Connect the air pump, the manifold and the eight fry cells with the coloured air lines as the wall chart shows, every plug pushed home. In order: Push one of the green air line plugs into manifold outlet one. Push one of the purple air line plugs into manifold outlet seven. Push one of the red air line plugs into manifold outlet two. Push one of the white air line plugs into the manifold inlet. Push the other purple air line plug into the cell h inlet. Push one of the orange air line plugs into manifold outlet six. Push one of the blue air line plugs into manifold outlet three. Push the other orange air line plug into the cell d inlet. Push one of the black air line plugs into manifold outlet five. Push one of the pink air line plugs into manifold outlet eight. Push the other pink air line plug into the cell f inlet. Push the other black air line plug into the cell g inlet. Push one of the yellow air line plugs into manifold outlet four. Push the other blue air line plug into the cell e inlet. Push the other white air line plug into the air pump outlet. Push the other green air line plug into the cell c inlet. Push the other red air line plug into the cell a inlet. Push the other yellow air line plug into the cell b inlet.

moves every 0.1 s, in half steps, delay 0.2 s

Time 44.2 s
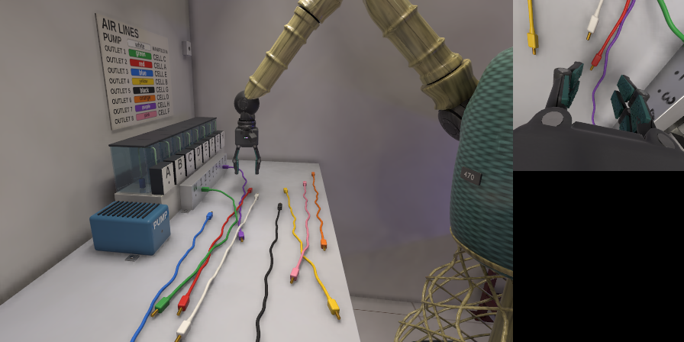C517 R494574499500600500400500502060e569426479

R508502472498518501500
hold
R500500500499500498500
hold
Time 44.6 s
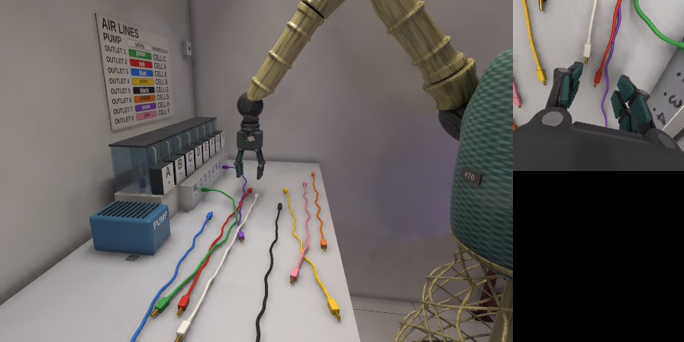C517 R496575491499600500402499522060e569424468

hold
R497520497500500500465
R495542494
R495554494500502500500
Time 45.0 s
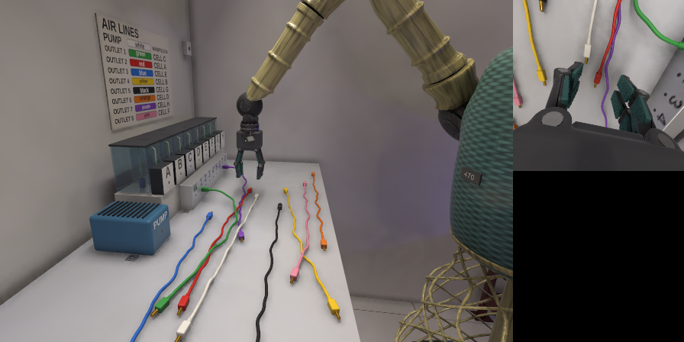C517 R496575491500600500402500522060e569425468

R496552495
R499540498
R500528500e487516513
R503514500
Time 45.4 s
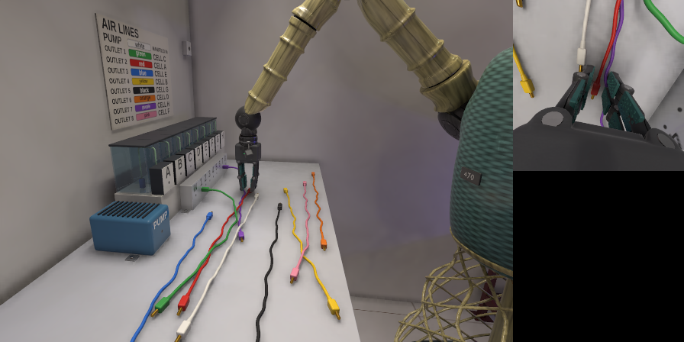C517 R495585490501600500403501523025e563431468

R503504500
R502502499500500500475
hold
hold
